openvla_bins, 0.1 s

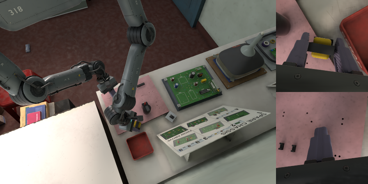R -122 37 1031, 44 77 47, -74 60 -31, 0. L 1 170 953, 50 35 79, -26 93 -25, 46. Base. Camera 970, 0 -44 -90

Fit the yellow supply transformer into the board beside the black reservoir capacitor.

128 128 128 128 128 128 1 128 128 128 130 129 127 86 128 128 128
